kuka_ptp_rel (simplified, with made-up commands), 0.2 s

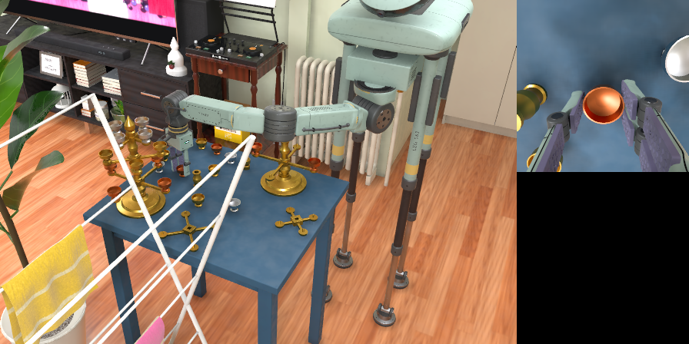R joints 25 100 98 70 77 86 -75, 539 -545 32, 0 0 -100, -34 -94 0, 39. Torso joints 616. Base. Camera 1770 406 1044, -73 -39 -56, -47 88 0

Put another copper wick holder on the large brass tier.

PTP_REL {A1 -0.43, A2 1.12, A3 -0.78, A4 0.40, A5 -0.73, A6 1.00, A7 -0.06}
GRIP(30.2)
